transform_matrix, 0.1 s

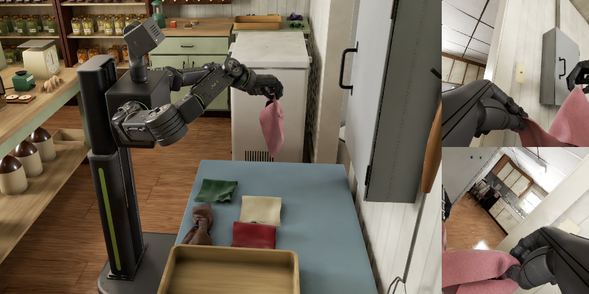R 552 -106 1137, 41 18 -90, 81 37 44, 0, tips 14 36 102, 20 48 104, 5 46 104, -9 36 47, -18 35 43. L 556 67 1073, 21 -93 -31, -77 4 -64, 0, tips 13 -35 106, 22 -41 105, 4 -41 106, -8 -36 47, -18 -35 43. Base. Camera 561 -1469 1675, -13 87 -47, 99 13 -3
right matrix: -0.417 0.814 0.405 0.552 0.909 0.375 0.182 -0.106 -0.004 0.445 -0.896 1.137; gripper: 0.000; thumb: 0.014 0.036 0.102; index: 0.020 0.048 0.104; middle: 0.005 0.046 0.104; ring: -0.009 0.036 0.047; little: -0.018 0.035 0.043
left matrix: -0.605 -0.769 0.208 0.556 -0.371 0.040 -0.928 0.067 0.705 -0.638 -0.309 1.073; gripper: 0.000; thumb: 0.013 -0.035 0.106; index: 0.022 -0.041 0.105; middle: 0.004 -0.041 0.106; ring: -0.008 -0.036 0.047; little: -0.018 -0.035 0.043
base: 0.000 0.000 0.000

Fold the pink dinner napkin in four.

right matrix: -0.436 0.806 0.401 0.552 0.900 0.392 0.191 -0.111 -0.003 0.444 -0.896 1.124; gripper: 0.001; thumb: 0.014 0.038 0.101; index: 0.019 0.047 0.104; middle: 0.005 0.046 0.103; ring: -0.009 0.035 0.047
left matrix: -0.647 -0.729 0.223 0.558 -0.470 0.152 -0.869 0.068 0.600 -0.668 -0.441 1.090; thumb: 0.014 -0.052 0.100; index: 0.018 -0.033 0.102; middle: 0.004 -0.032 0.102; ring: -0.009 -0.036 0.047
